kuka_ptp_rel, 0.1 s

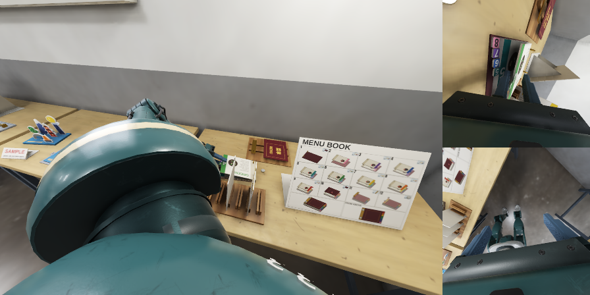R joints 139 43 -108 106 -52 97 -121, 375 -182 457, 0 0 -100, 0 -100 0, 110. L joints 41 81 -105 63 32 62 -54, 360 528 49, 70 -58 -42, 33 -26 91, 26. Torso joints 485. Base. Head 59 40. Camera 73 73 602, 40 65 -64, 86 -52 0

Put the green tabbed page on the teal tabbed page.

L: PTP_REL {A1 0.91, A2 1.18, A3 0.01, A4 1.33, A5 -3.11, A6 -2.27, A7 2.21}
L: GRIP(30.2)
